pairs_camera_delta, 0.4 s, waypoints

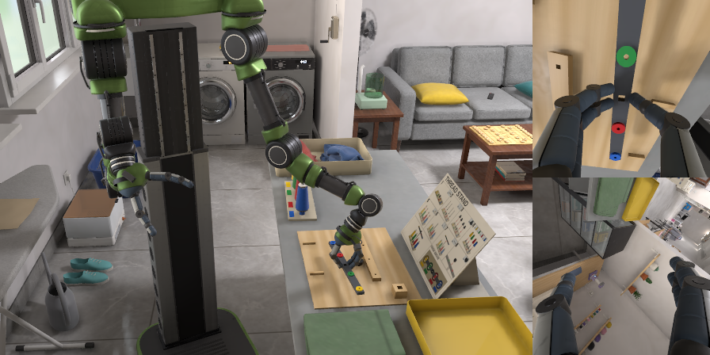R -239 71 1286, 81 58 -6, 59 -80 14, 126, tips 0 -75 146, 12 74 147, -12 74 147. L 274 297 1786, 0 89 45, -98 9 -18, 19, tips 0 19 145, 12 -17 146, -12 -17 146. Base. Camera 1932, 0 -89 -45

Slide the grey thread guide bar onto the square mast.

R: position x=-1 y=+0 z=+0 rotation rx=+0.0 ry=+0.0 rz=-0.1 index index_x=+0 index_y=+0 index_z=+0 middle middle_x=+0 middle_y=+0 middle_z=+0 | L: position x=-66 y=-77 z=-61 rotation rx=-0.3 ry=-26.0 rz=-13.2 grip=-14 thumb thumb_x=+0 thumb_y=-10 thumb_z=-3 index index_x=+0 index_y=+8 index_z=-3 middle middle_x=+0 middle_y=+8 middle_z=-3 | base forward=+0 left=+0 turn_left=+0.0
